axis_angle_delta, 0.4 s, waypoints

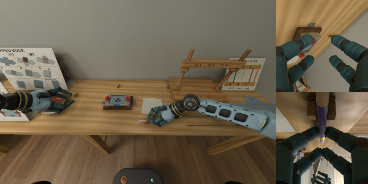R 382 -73 859, 0 71 -71, -100 0 0, 3, tips 19 -9 131, 19 11 131, -19 6 130, -19 -5 130. L 421 349 980, 61 -35 -71, 77 47 42, 25, tips 18 20 131, 19 -21 131, -19 -20 131, -19 20 131. Base. Head 0 46. Camera 133 1 1335, 69 0 -72, 0 -100 0

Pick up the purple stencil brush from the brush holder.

right position: 0.0 0.0 0.7; gripper: 0.0; thumb: 0.0 1.1 -0.5; index: 0.0 -1.6 -0.7; middle: 0.0 -1.3 -0.7; ring: 0.0 1.3 -0.7
left position: 0.0 0.0 0.0; gripper: 2.5; thumb: 0.0 0.0 0.0; index: 0.0 0.0 0.1; middle: 0.0 0.0 0.0; ring: 0.0 0.0 0.0
base: 0.0 0.0 0.0
